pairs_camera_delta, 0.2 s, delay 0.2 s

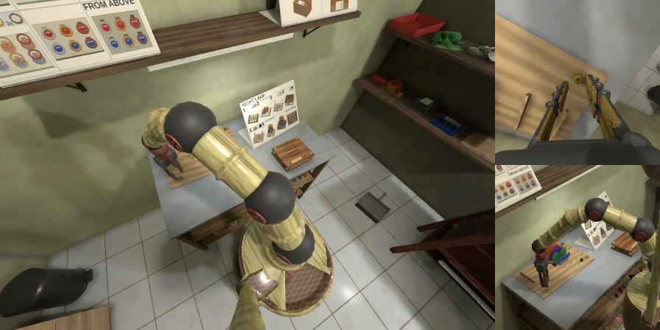R -388 44 912, -1 53 85, -56 70 -44, 38. Base. Camera 869, 1 -53 -85

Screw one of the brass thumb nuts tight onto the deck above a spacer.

position x=+1 y=+2 z=+3
